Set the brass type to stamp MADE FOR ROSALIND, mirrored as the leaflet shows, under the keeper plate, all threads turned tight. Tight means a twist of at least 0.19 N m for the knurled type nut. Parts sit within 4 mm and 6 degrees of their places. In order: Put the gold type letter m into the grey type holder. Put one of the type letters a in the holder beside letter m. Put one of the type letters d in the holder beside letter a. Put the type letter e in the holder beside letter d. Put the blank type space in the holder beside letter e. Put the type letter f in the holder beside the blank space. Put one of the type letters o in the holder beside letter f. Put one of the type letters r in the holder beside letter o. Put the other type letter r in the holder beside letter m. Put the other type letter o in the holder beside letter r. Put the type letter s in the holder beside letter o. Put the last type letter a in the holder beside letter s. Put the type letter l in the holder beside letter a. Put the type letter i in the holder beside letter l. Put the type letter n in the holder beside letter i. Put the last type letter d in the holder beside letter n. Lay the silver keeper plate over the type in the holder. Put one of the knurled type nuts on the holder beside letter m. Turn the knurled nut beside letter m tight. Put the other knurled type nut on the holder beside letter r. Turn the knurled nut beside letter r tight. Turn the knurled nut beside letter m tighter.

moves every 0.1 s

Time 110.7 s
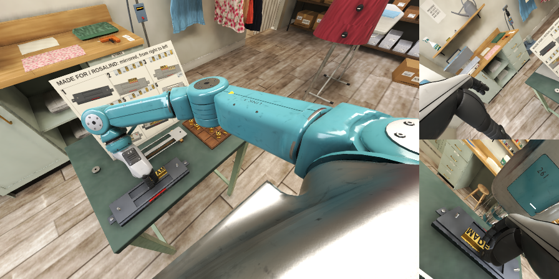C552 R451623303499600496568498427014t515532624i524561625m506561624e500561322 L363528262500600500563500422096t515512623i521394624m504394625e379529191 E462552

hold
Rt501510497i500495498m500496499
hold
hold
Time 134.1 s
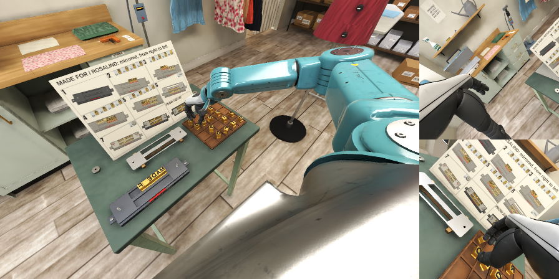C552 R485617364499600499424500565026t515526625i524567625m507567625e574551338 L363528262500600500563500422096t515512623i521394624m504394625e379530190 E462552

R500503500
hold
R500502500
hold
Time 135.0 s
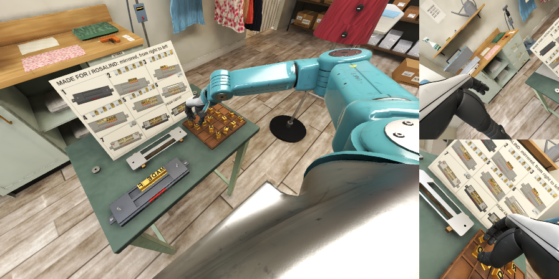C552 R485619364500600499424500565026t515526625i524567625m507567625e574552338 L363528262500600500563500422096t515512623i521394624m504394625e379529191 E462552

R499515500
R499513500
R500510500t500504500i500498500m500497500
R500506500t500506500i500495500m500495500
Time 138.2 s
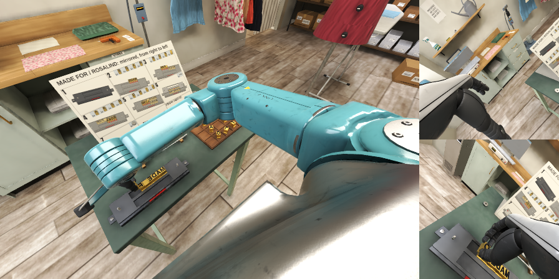C552 R442616294510599490430514570013t515533624i523561625m506561625e511563330 L363528262500600500563500422096t515512623i521394624m504394625e379529191 E462552

R498502498t499506499m500497499
R500502499500500500500
R500502500i499497499
Rt500507498
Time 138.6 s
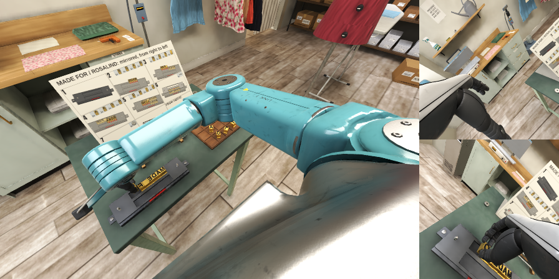C552 R442617294510599490430514570014t515532625i524561625m506561625e510564329 L363528262500600500563500422096t515512623i521394624m504394625e379530191 E462552

hold
hold
R500503500500499500500
R499506500501498500500
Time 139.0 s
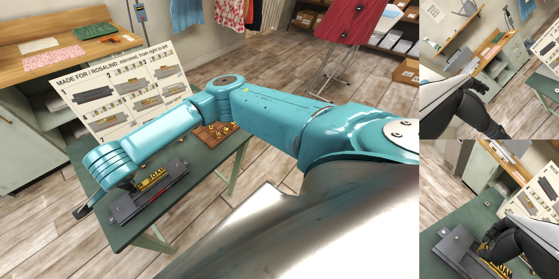C552 R442618294510599490430514570014t515533624i523561625m506561625e510564329 L363528262500600500563500422096t515512623i521394624m504394625e379530191 E462552

R499508500
R499508500
R500508500
R500507501
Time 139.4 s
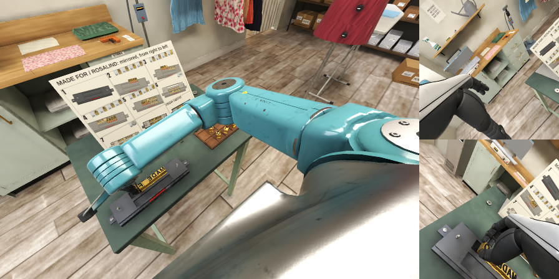C552 R441621294510599491429514569014t515533624i523561625m506561625e510566328 L363528262500600500563500422096t515512623i521394624m504394625e379530190 E462552

R500504502
R500501502
R501501501503500503500
R502502500506500506500
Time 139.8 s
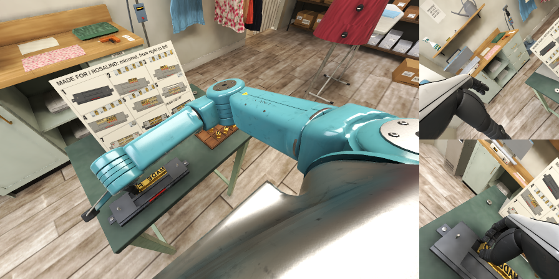C552 R441623294509599492429512569014t514532624i523561625m506561625e511567329 L363528262500600500563500422096t515512623i521394624m504394625e379529191 E462552

R504502499507500506500
R504502499506500505500
R502501499503500504500
hold
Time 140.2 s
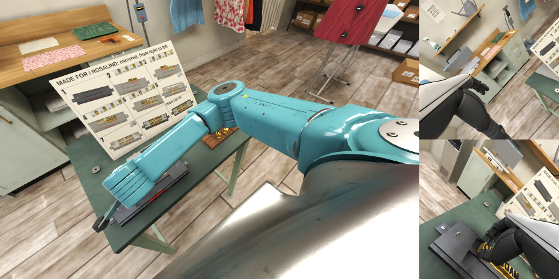C552 R442623294501600500428500570014t514532624i523561625m506561625e512568328 L363528262500600500563500422096t515512623i521394624m504394625e379530191 E462552

hold
R500501500t501505499m500497499
Rt500502500i500499500m500499500
Rt500499500i500501500m500501500
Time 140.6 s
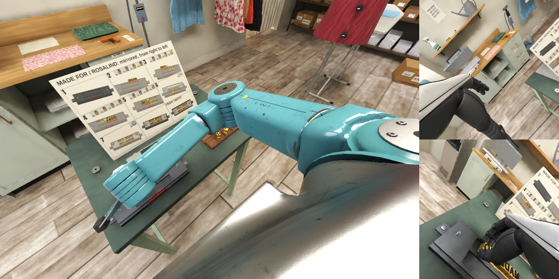C552 R442623294500600500428500570015t514532625i524561625m506562626e512568328 L363528262500600500563500422096t515512623i521394624m504394625e379529191 E462552

R500500500t500499500i500502500m500502500
R500496500t500498500i500502500m500502500
R501491501t500501500i500499500m500499500e498492502
R502484503t500498500i500502500m500502500
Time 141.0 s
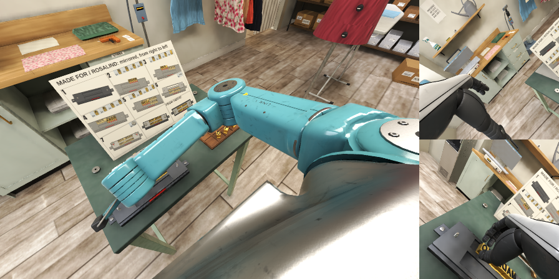C552 R443621294500600500428500570017t514531625i524563625m506563626e512567329 L363528262500600500563500422096t515512623i521394624m504394625e379530191 E462552

R505481508t500496500i500504500m500504500
R512487520t501496500
R519495532
R524498540e540490519
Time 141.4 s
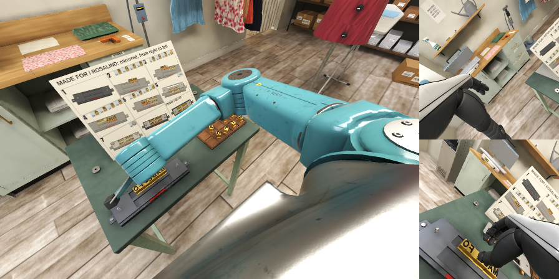C552 R448616305500600500428500570025t515527625i524567625m506567626e520563334 L363528262500600500562500422096t515512623i521394624m504394625e379529190 E462552

R526499544e545488517
R527501545e547489514
R528501545e547489510
R528501545
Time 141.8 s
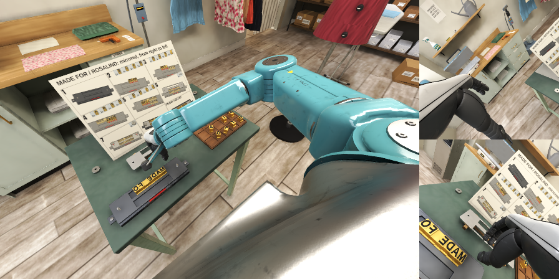C552 R460616324500600500428500570025t515527625i524567625m506567626e540558341 L363528262500600500563500422096t515512623i521394624m504394625e379530190 E462552

R527500545
R527500545
R527500546
R527500546e534487497
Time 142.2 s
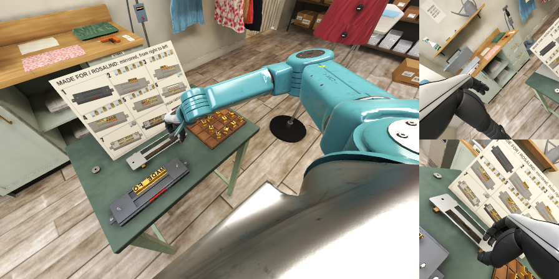C552 R471616344500600500428500570025t515527625i524567625m506567626e558554342 L363528262500600500562500422096t515512623i521394624m504394625e379530190 E462552

R528500545
R528500545
R527500546
R527500546
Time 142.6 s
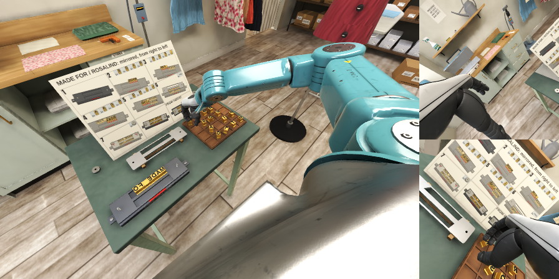C552 R483616364500600500428500570026t515527625i524567625m506567626e570550339 L363528262500600500563500422096t515512623i521394624m504394625e379529190 E462552

R527500545
R528500545
R527501544
R524501539e503496499
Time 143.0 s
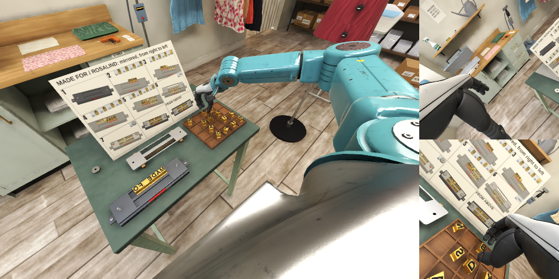C552 R494617384500600500428500570026t515527625i524567625m506567626e576549338 L363528262500600500563500422096t515512623i521394624m504394625e379529190 E462552

R519500532e499495501
R512500520
R505501508
R501502502
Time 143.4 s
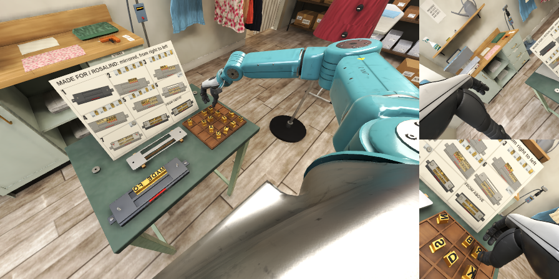C552 R499617391500600500428500570026t515527625i524567625m506567626e575548338 L363528262500600500563500422096t515512623i521394624m504394625e379530190 E462552

R500503501
R500503500
hold
R500501499
hold
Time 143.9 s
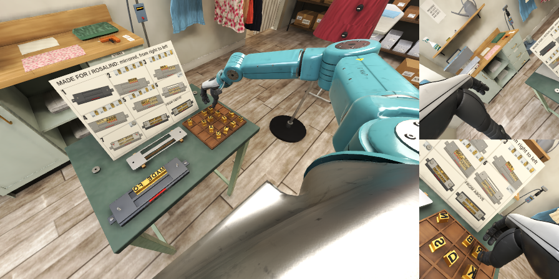C552 R499618391500600500428500570026t515527625i524567625m506567626e575548338 L363528262500600500563500422096t515512623i521394624m504394625e379530190 E462552

hold
hold
R500502500
R500505500
R499511500
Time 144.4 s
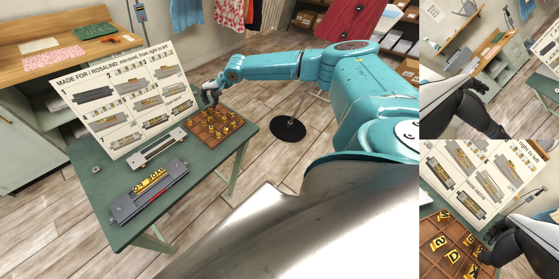C552 R499619391500600500428500570026t515527625i524567625m506567626e575548338 L363528262500600500563500422096t515512623i521394624m504394625e379530190 E462552

R499514500
R500513500
R501509500t500505500i500498500m500497500
R500506500t500507500i500495500m500494500
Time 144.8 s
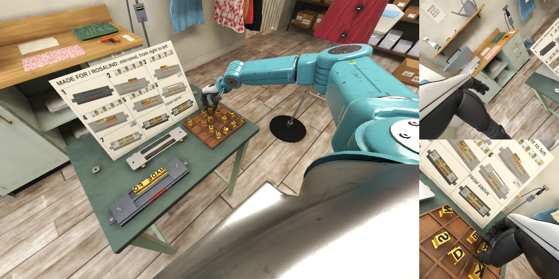C552 R499624391500600500428500570022t515529625i524566625m506565626e574550338 L363528262500600500563500422096t515512623i521394624m504394625e379530190 E462552

R500504500t500507500
Rt500506500i500495500m500494500
Rt500501499i500495500m500499499
Rt500504499i500499500m500498499
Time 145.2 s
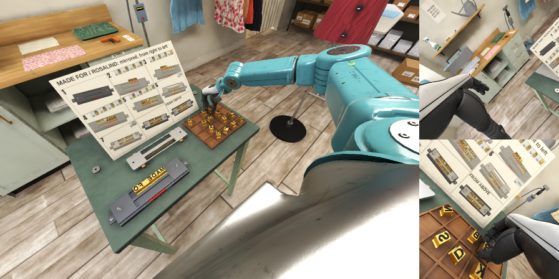C552 R499625391500600500428500570015t515532625i524561626m506562626e574551338 L363528262500600500563500422096t515512623i521394624m504394625e379530191 E462552

Rt500509497i499498499m500496498
R500500500t501512496i499498498m500495498
R500496500t501511497i499497499
R500491500i499495499
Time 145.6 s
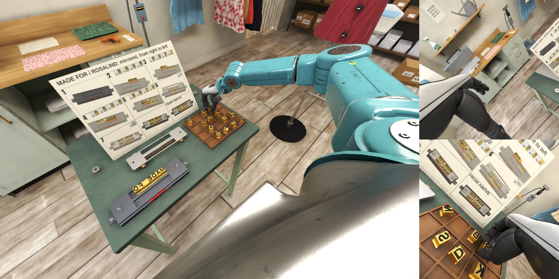C552 R499624391500600500428500570013t516534624i524562625m507562626e574551338 L363528262500600500563500422096t515512623i521394624m504394625e379530190 E462552

R499483499t500509498m499494498
R498478496
R492481488499500500500
R485490477499500499500t500507498i500497499m500496498
